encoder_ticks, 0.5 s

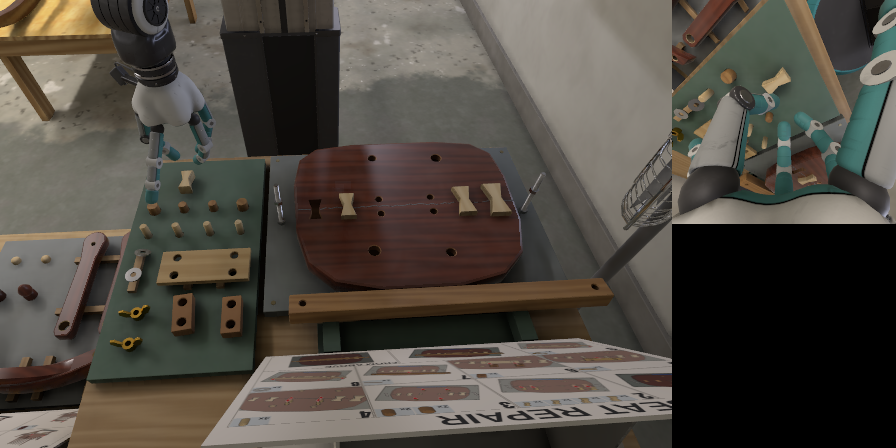R joints 24 40 129 2 12 -117, 403 -150 938, 0 1 -100, -3 100 1, 27, tips 0 -22 146, 112 -37 129, 13 17 146, -12 17 146, -113 -37 129. Torso joints 868. Base. Camera 958 70 1435, -61 4 -79, 6 100 1
2319,2505,3511,2066,2180,716,27,0,-22,146,112,-37,129,13,17,146,-12,17,146,-113,-37,129,868,0,0,2048

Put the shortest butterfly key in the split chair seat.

2347,2565,3479,2041,2149,713,27,0,-22,146,112,-37,129,12,18,146,-13,18,146,-112,-36,129,868,0,0,2048
